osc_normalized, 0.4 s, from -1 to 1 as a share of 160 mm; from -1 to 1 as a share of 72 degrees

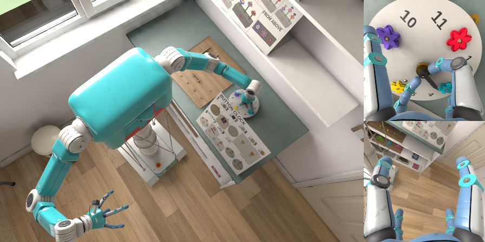R 356 -339 1234, 18 73 -66, 91 -38 -18, 126, tips 0 -73 123, 72 0 123, 0 72 123, -72 0 123. L 354 593 860, 0 0 -100, 15 99 0, 21, tips 0 17 112, 91 0 113, 0 -17 112, -86 0 117. Base. Camera 521 -137 2346, -22 22 -95, 68 73 1

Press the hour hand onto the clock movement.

[0.000, 0.000, 0.000, 0.000, 0.000, 0.000, -1.00, 0.000, 0.000, 0.000, 0.000, 0.000, 0.000, 0.000, 0.000, 0.000, 0.000, 0.000, 0.000, 0.003, -0.001, 0.024, 0.000, 0.000, 0.000, 0.67, 0.000, 0.000, 0.000, 0.007, 0.000, -0.011, 0.000, 0.000, 0.000, -0.038, 0.000, -0.029, 0.000, 0.000, 0.000]
